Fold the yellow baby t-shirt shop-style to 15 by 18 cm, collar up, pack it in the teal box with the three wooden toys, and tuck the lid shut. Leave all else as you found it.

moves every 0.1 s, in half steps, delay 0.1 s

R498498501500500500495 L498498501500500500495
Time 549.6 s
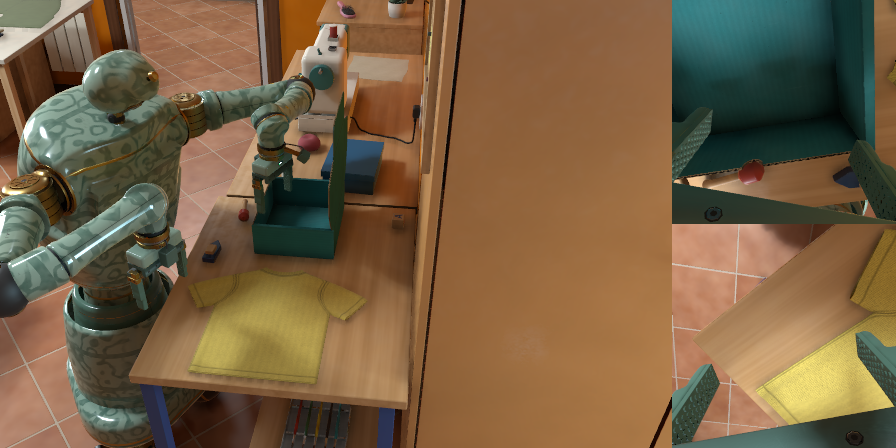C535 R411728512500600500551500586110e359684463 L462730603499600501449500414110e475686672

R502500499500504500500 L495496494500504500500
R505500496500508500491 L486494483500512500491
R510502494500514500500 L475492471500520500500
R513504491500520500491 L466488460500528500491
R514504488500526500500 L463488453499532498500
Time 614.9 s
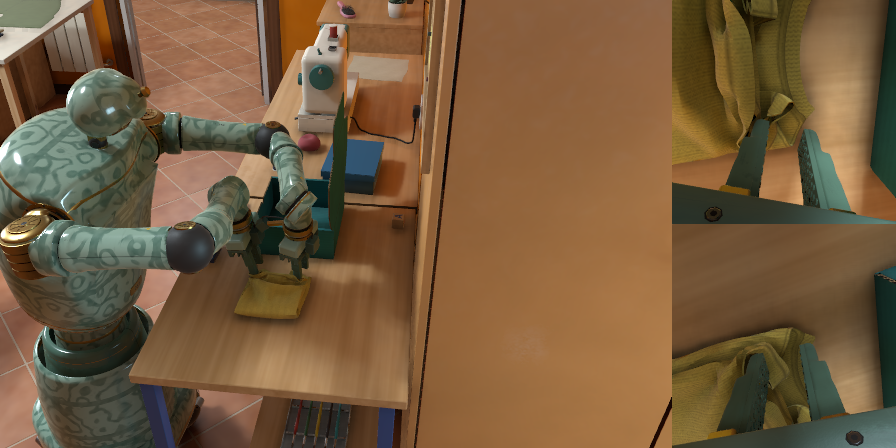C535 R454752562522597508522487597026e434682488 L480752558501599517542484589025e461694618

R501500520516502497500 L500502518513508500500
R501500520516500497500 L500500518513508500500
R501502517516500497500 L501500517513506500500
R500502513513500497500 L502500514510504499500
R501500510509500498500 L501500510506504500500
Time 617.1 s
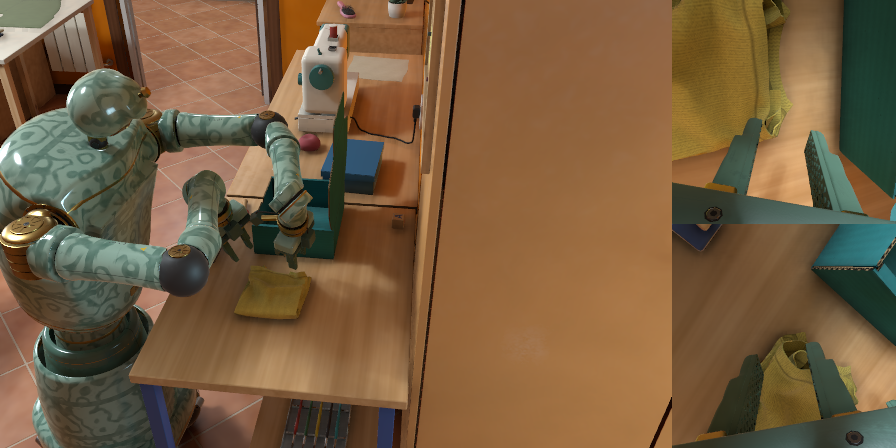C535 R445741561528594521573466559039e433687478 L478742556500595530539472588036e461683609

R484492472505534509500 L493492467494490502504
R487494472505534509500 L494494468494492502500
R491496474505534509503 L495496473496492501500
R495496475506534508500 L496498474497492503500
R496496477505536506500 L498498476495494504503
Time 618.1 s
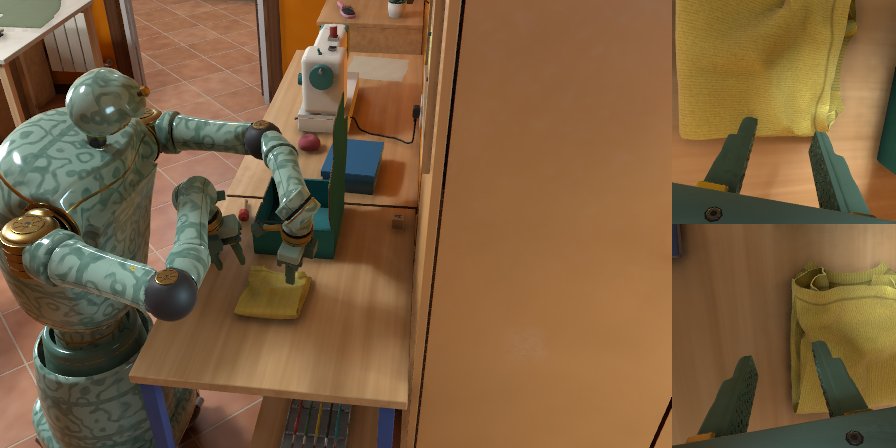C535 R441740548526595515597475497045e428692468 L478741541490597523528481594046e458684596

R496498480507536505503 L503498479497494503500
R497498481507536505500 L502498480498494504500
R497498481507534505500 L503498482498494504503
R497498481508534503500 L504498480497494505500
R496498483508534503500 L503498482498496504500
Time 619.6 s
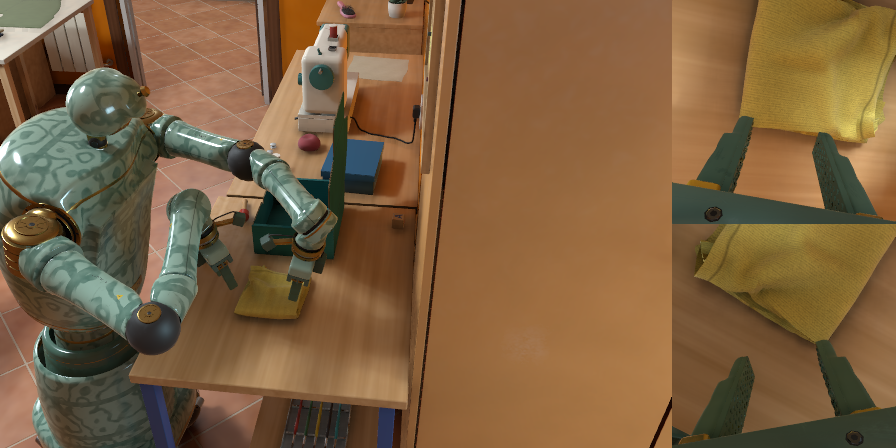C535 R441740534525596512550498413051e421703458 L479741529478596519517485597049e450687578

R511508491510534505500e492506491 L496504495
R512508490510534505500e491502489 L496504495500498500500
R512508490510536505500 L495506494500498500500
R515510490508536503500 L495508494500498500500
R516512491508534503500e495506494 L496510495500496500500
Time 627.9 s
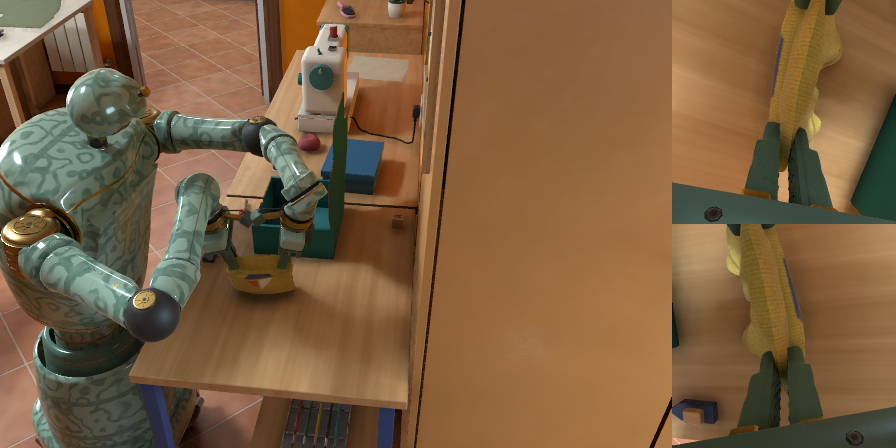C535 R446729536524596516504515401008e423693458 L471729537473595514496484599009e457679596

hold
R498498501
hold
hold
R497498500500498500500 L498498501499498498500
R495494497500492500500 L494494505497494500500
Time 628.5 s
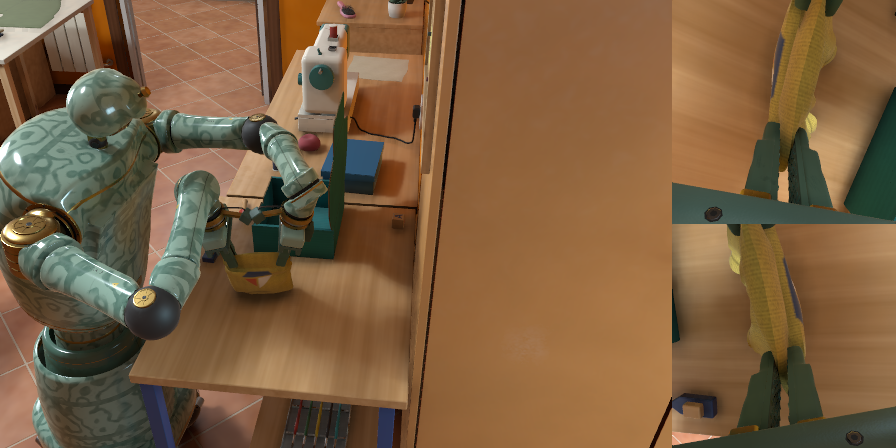C535 R445728536523596516505515401008e423692458 L470728537472595514495484599009e457679597

R490488495497488500500 L489488509497488500500
R488482495496482498500 L483482511497480500500
R484480493496476498500 L480476514494474500500
R485478492494472500500 L478474514494474500500
R486476493493472498500 L479476515494474500500
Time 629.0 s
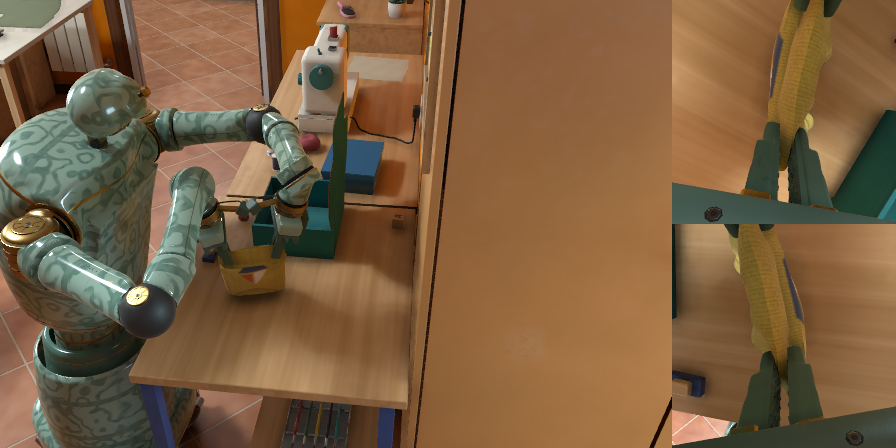C535 R442724534521596517524512404008e422688456 L466724541472596505477489597009e459675607

R488476492493474498500 L480476514494472500500
R489476493493474498500 L480474514493472498500
R490476495493474498500 L482476516493474498500e498478544
R492478497493474498500 L485476516493474498500
R493478495493474498500 L485476516493474498500
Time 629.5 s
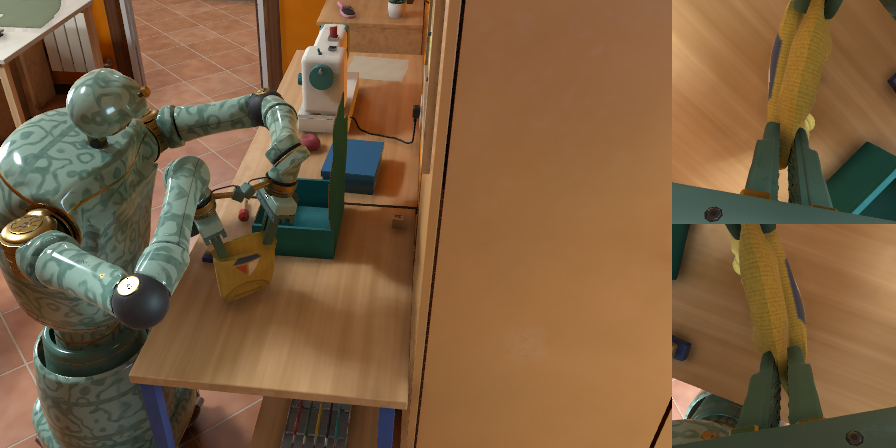C535 R440718533519597515547505412008e421682455 L462718544474596492453495588008e459671619

R495478497493474498500 L487476516495474497500
R497476497495474497500 L489476515495474497500
R499478498493472495500 L490476516492474497500
R500478500493474495500 L492478515492474494500
R504478502493474495500 L493478516492476494500
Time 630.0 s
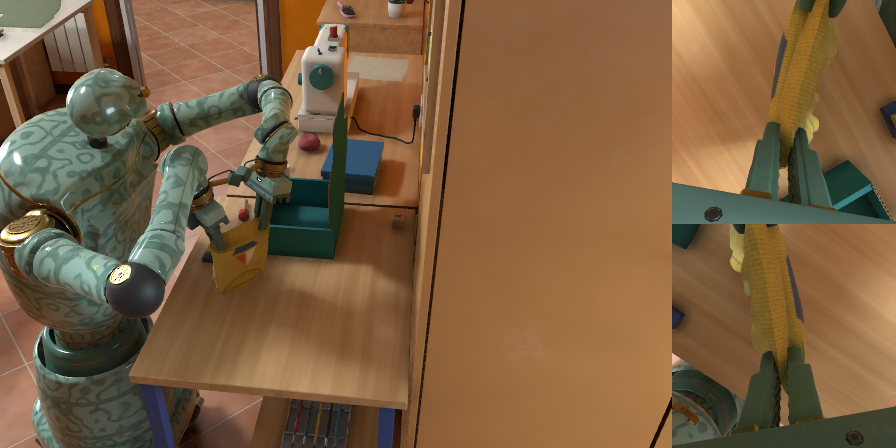C535 R440712532519597514567498426007e420675455 L459712549482596480433503574008e457667631

R506478500494474492500 L492478515494476492500
R507480502492476491500 L493478516494474492500
R510480502492476491500 L495478515494476492500
R511480504494476490500 L497480515495476491500
R513482502495476488500 L497482515494476490500
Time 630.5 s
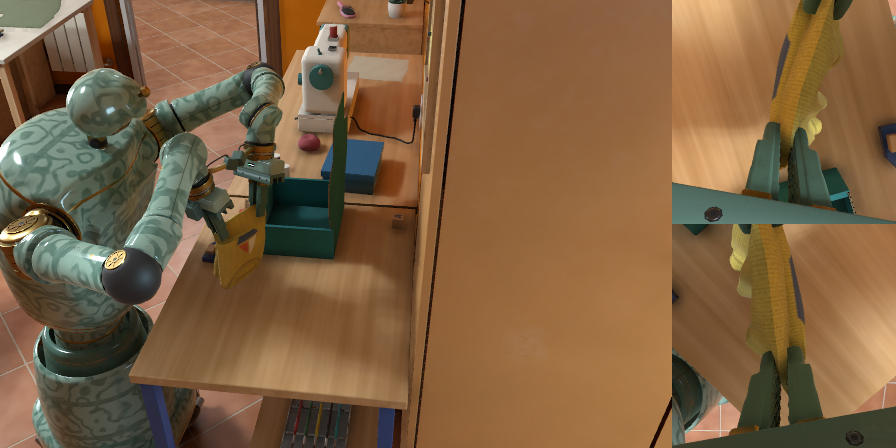C535 R442706532524596513582487444007e419669456 L458706553495596471418513556008e453662640

R515480503495476488500 L496482514492476488500
R517480504494476487500 L497480515494476487500
R518482506494476487500 L500482516495476488500
R519482507494476487500 L502482514495476488500
R522482507495478485500 L502482514495478485500
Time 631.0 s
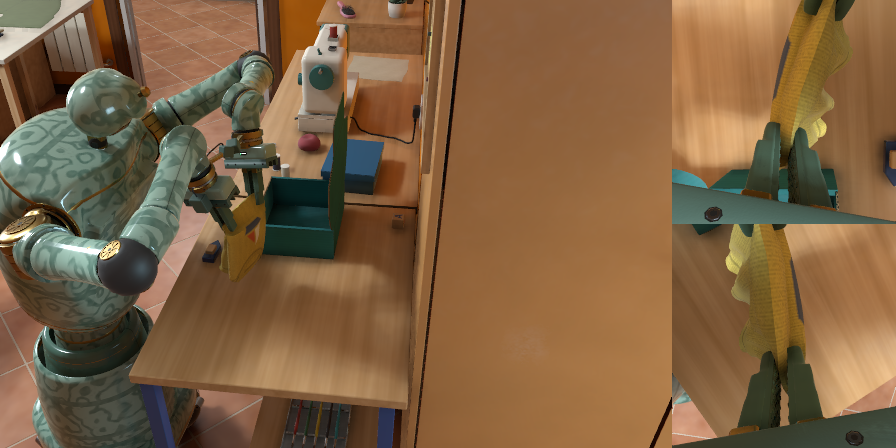C535 R447701534532594514590475465007e418665457 L458701557513593466410526535008e449658647

R522482507495478485500 L502482514495478485500
R522484507495478485500 L502484514495478485500
R516488507495484488500 L502488512497482490500
R511492507498490491500 L501492507498490494500
R505496503499494496500 L501496504499496496500
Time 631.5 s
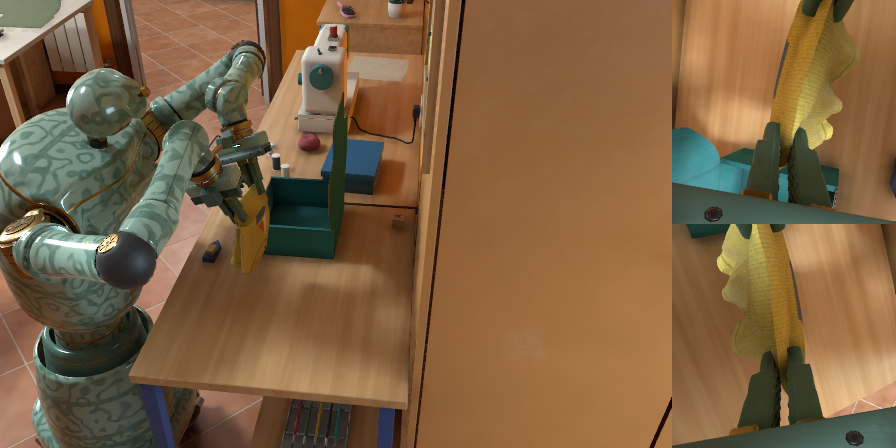C535 R453698535540590516591463481007e418663457 L458698560529590466409536519008e445653650

hold
L499498498500498500500
hold
hold
L498498501
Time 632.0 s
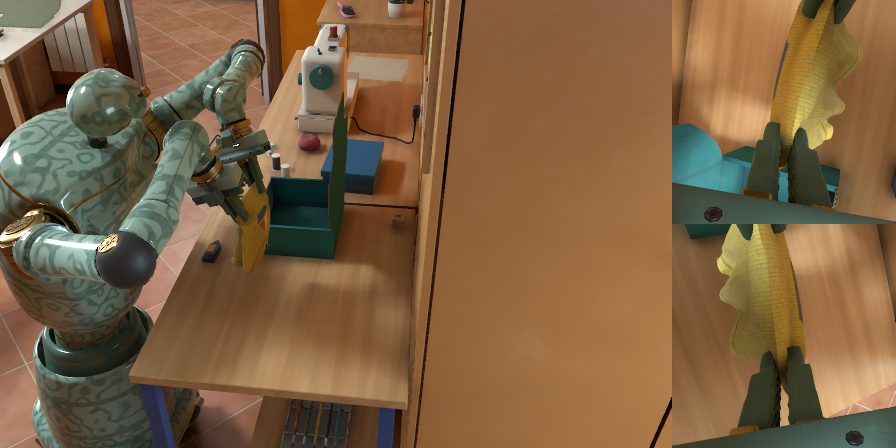C535 R453698536540590516591463482007e418663457 L459698560530590467409537518008e445653650

hold
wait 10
B500502500
B500510502
B499521505
B498532507
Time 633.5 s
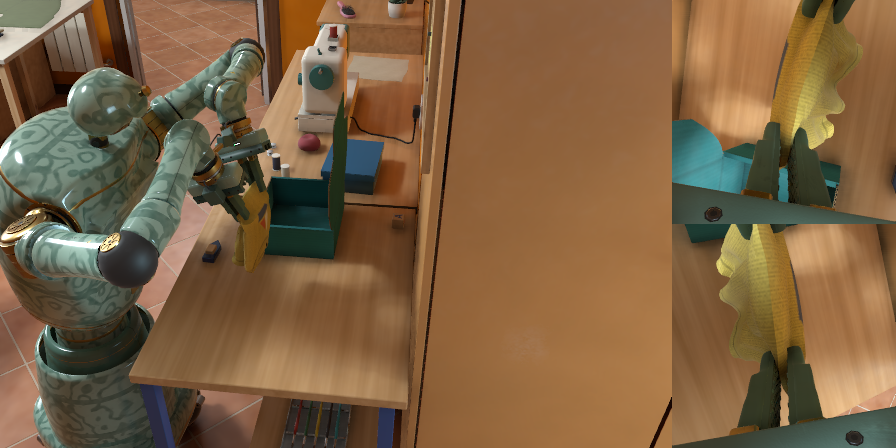C535 R454698540540590517591463483007e419664462 L459698564530590467409537517008e445653655

R500498506 B498541509
B498549510
B497554511
B497557512
B497557512
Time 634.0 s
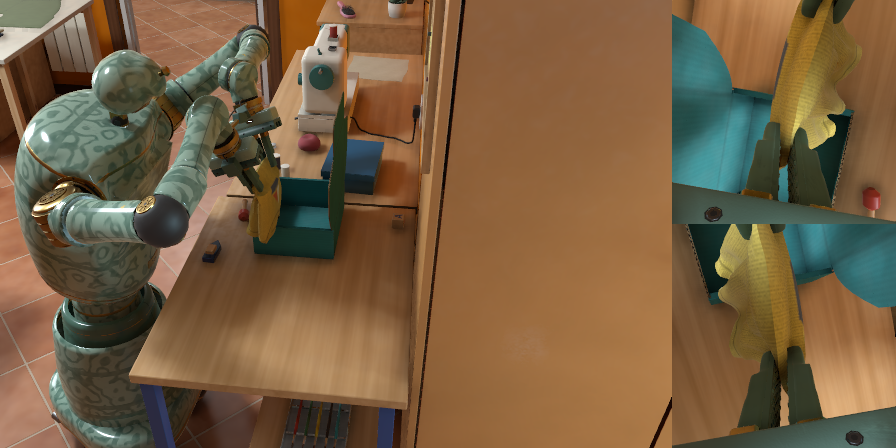C535 R459698572539590518592463486007e427663492 L463698596531590468408537514008e445653686

B497554512
B497549511
B498541509
B499532507
B499521504
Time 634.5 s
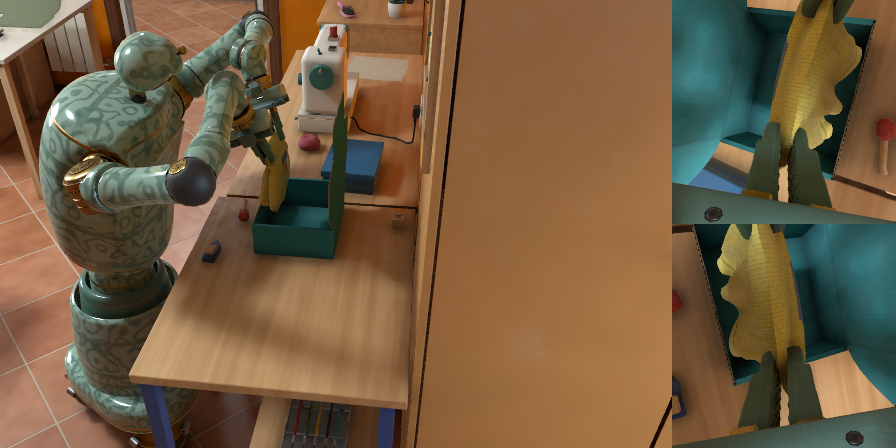C535 R463698601538590519592463490007e434663520 L466697626532589469408537510008e445653714

B499510502
hold
hold
hold
hold
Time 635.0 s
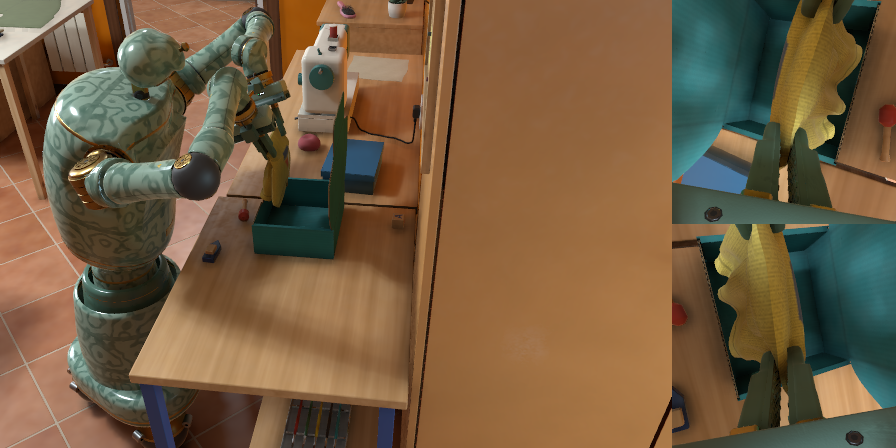C535 R463698603538590520592463490007e434663522 L466698628533590470408537510008e444653717

hold
hold
hold
hold
R513500497499500496500 L513500497499500496500
R530500492496502493500 L529500491498502491500
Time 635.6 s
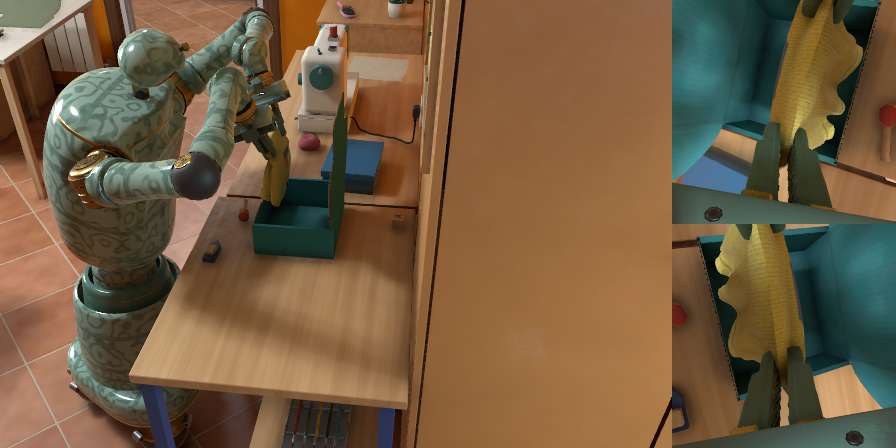C535 R463698603539590520592463490007e434664522 L466697628533589469408537510008e445653717

R545502488497504490500 L545504488497502490500
R554506486497502487500 L555506487497502487500
R556510486497502484500 L558510485495502485500
R556514486497504484500 L557516483494502484500
R556520486497502484500 L556520486496502483500
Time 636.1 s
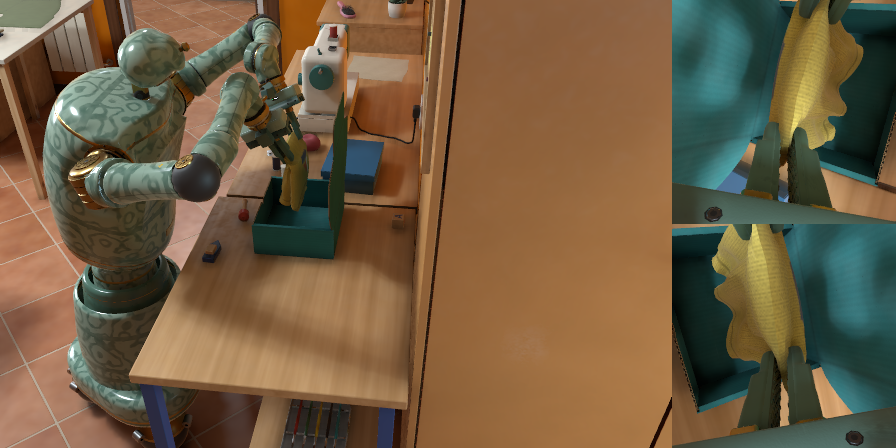C535 R477700600549586516587452489007e434665522 L480700624541585466412547511008e449660714

R552526487497500484500 L552524487497500484500
R548532488498500486500 L549532487497500484500
R543536489500500487500 L543538489498500486500
R538542492498500488500 L538542492498500488500
R530548495499500490500 L532546494498500491500
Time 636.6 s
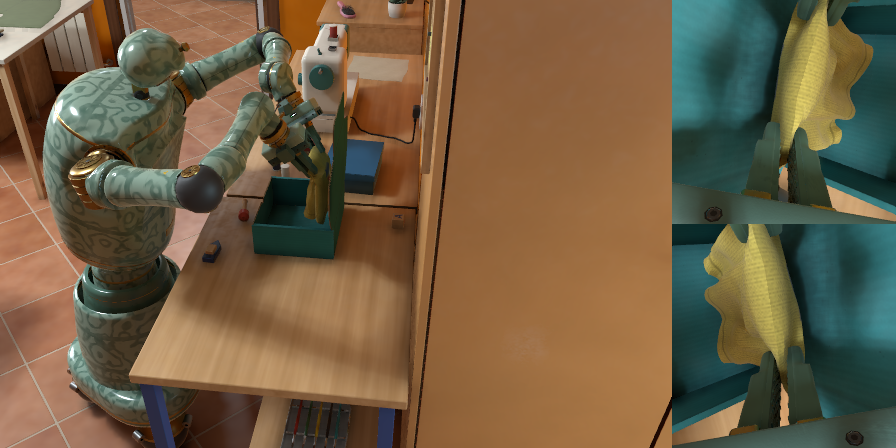C535 R490709596559580513581442490007e436672520 L493709621551578464419558511008e454669712

R521552497 L523552496499500493500
R516552497499500496500 L516554497
R509540498 L507542499497500497500
R503526500 L503526500
R498512501502500499500 L498512501
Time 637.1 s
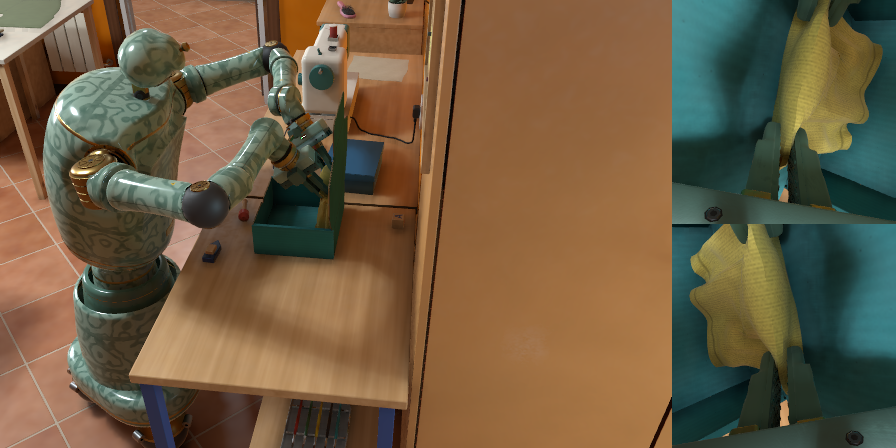C535 R495722595562577513578439490007e437680520 L498722620554575463422561510008e456677711

hold
hold
hold
hold
hold
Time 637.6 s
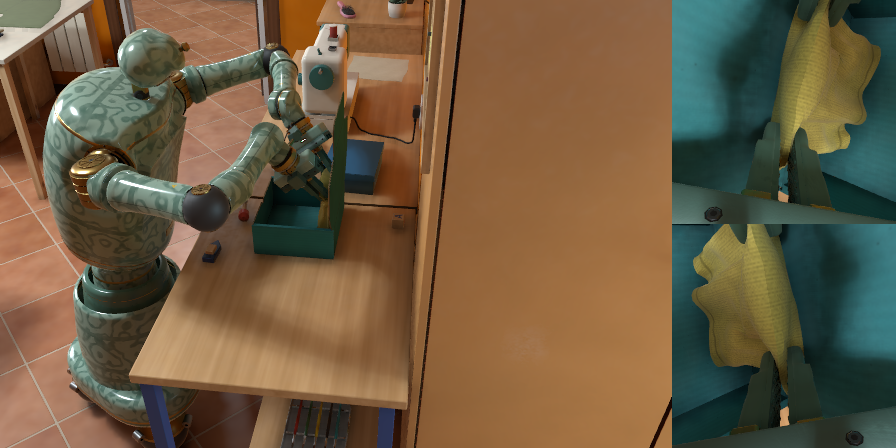C535 R495723595562577513578438490007e437680520 L498723620555575463422562510008e456678711

hold
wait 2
R500508500 L500508500
R497518500500500503500 L497520500501500502500
R486522502499500508500 L486524502502500509500
R471520503502500514500 L471520503503500516500
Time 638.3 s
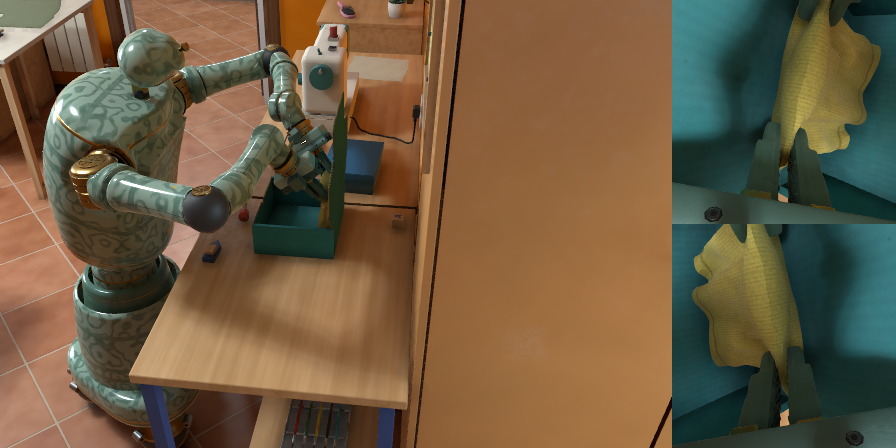C535 R495726595561578513579440490007e437682520 L498726620553576464421560510008e457679711

R457514505503500521500 L459512504501500520500
R451508505502500524500 L451508505501500523500
R450508506502500524500 L450508506504500526500
R450510506504500526500 L450510506505500527500e497480500
R450514506502500527500 L451512505504500526500
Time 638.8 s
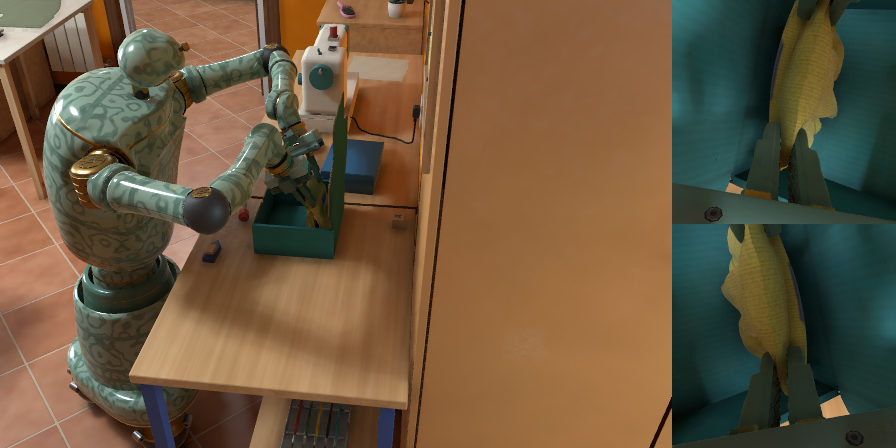C535 R483729597544588515590457488007e437682520 L486729622536587466410542512008e456676712

R451516505504498526500 L453516506502500524500
R454520505504498523500 L454520508504500523500
R457522505503500521500 L457524505503500521500
R460526505501500520500 L460528502503500519500
R464530504501500517500 L463530506501500517500
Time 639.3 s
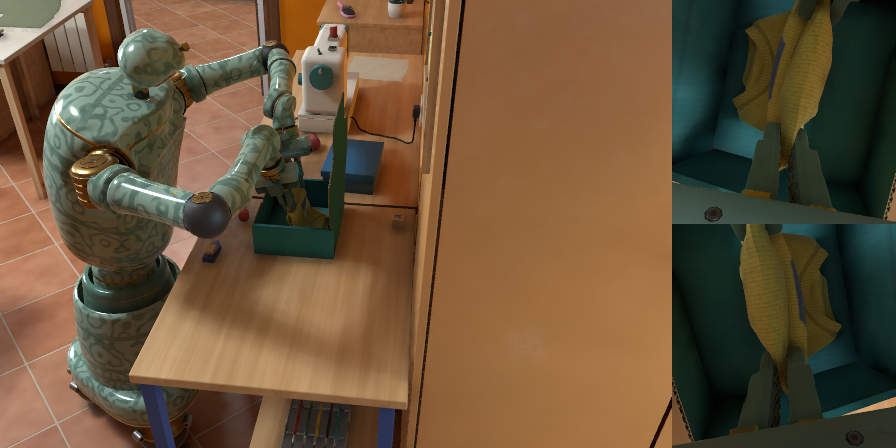C535 R471735598524595518597478488007e437686519 L474735623517593468403522512008e456677712

R469534503502500514500 L467534504502500514500
R471536503502500514500 L471536503502500514500
R476538502500500513500 L476538502502500514500
R480538501502500512500 L481538503502500512500
R487530500502500509500 L488530502502500509500
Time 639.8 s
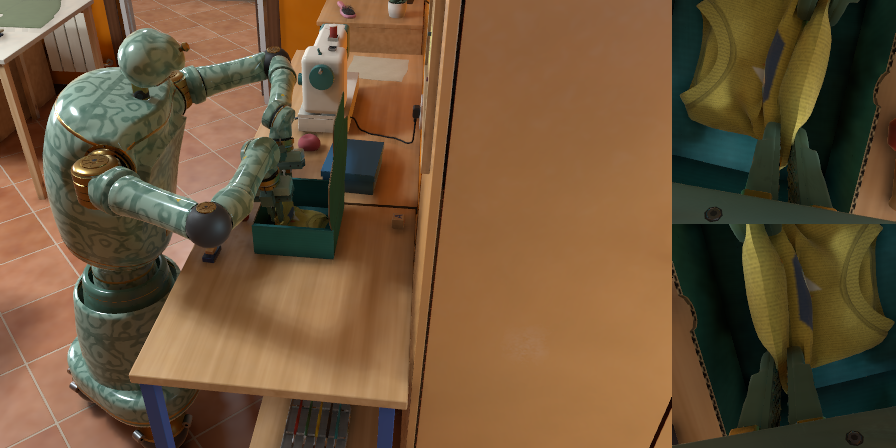C535 R463745599511597519599491488007e437692519 L466745624505595470401509512008e457682712

R493520501501500504500 L493520501500500506500
L496510501500500503500
hold
hold
L499498498
